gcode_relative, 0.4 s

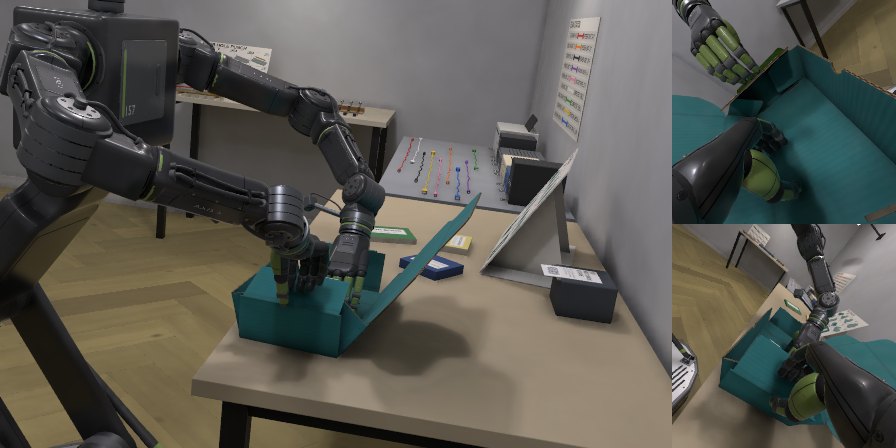R 441 -135 860, -2 24 -97, 1 97 24, 31, tips 15 24 124, 21 69 125, 4 70 125, -13 71 122, -27 73 109. L 479 34 778, 3 0 -100, 0 100 0, 57, tips 15 -11 125, 21 -83 125, 4 -83 125, -12 -83 122, -27 -85 110. Base. Camera 764 -1268 1293, -22 94 -26, 96 25 11

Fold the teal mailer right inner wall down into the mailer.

T1 G91 G1 X0.2 Y5.9 Z-16.3 A-1.7 B0.2 C0.1 S31.7
T2 G91 G1 X-0.1 Y0.8 Z0.0 A0.0 B0.0 C0.0 S52.8
T2 M100 (index) -0.6 1.1 0.9
